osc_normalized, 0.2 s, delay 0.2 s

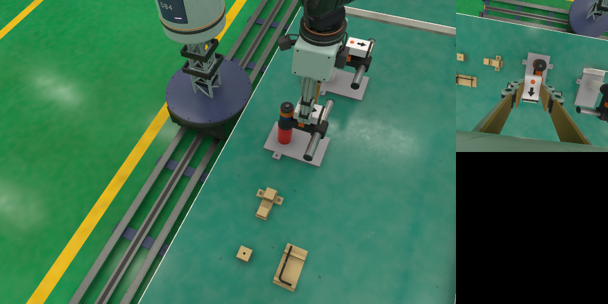R 528 683 203, 2 0 -100, -100 -4 -2, 43. Camera 1100 797 922, -44 -30 -85, -43 90 -9

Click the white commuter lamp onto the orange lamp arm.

[-0.002, 0.006, -0.006, 0.000, 0.000, 0.000, 0.61]
